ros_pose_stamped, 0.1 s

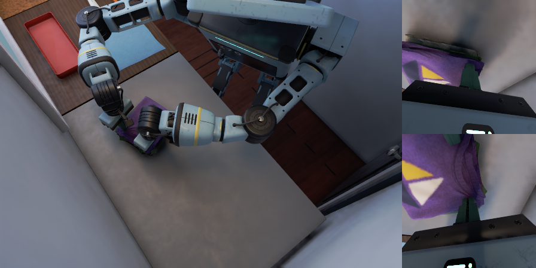R 514 -267 841, 0 7 -100, 99 -10 -1, 3. L 527 -152 841, -2 -17 -98, 100 -10 0, 0. Base. Camera 833 185 1827, -39 -18 -90, -47 88 2
right_pose: {position: {x: 0.5135, y: -0.2675, z: 0.8407}, orientation: {x: -0.742, y: -0.669, z: -0.025, w: 0.026}}
right_gripper: {position: 0.0033}
left_pose: {position: {x: 0.5274, y: -0.1516, z: 0.8414}, orientation: {x: 0.737, y: 0.670, z: -0.064, w: 0.059}}
left_gripper: {position: 0.0000}
base: {forward: 0.0000, left: 0.0000, turn_left: 0.000}

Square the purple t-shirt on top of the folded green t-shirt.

right_pose: {position: {x: 0.5167, y: -0.2675, z: 0.8387}, orientation: {x: -0.742, y: -0.670, z: -0.026, w: 0.025}}
right_gripper: {position: 0.0053}
left_pose: {position: {x: 0.5293, y: -0.1522, z: 0.8404}, orientation: {x: 0.739, y: 0.669, z: -0.064, w: 0.059}}
left_gripper: {position: 0.0023}
